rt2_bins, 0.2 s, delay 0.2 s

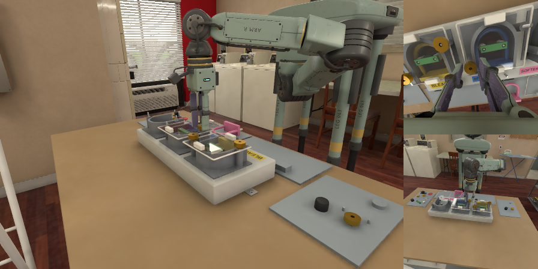R 701 10 122, -1 0 -100, -26 -97 0, 33. Base. Camera 1073 500 309, -56 -75 -34, -79 61 -3

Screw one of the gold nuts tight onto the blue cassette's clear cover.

0 128 128 128 128 128 214 184 128 128 128
